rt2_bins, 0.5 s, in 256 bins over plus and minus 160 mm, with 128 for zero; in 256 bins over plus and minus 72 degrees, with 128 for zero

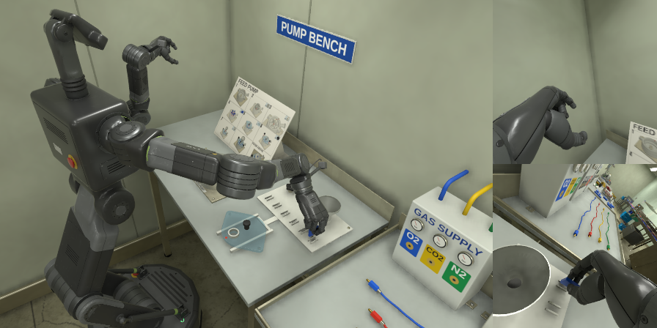R 364 -627 66, 0 0 -100, -26 -97 0, 3, tips 15 36 124, 23 54 126, 7 54 125, -10 40 59, -21 40 54. L 468 159 429, 77 0 -64, -49 -64 -59, 34, tips 15 -13 124, 15 -81 126, 6 -43 74, -10 -41 66, -21 -39 60. Base. Camera -375 -1004 910, 60 55 -59, 68 -74 0

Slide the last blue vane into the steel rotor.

0 130 157 151 128 128 113 255 128 128 128 128 128 128 128 128 128 128 129 126 128 129 126 128 128 128 128 128 128 166 128 128 128 128 128 128 128 128 128 128 128 128 128 128 128 128 128 128
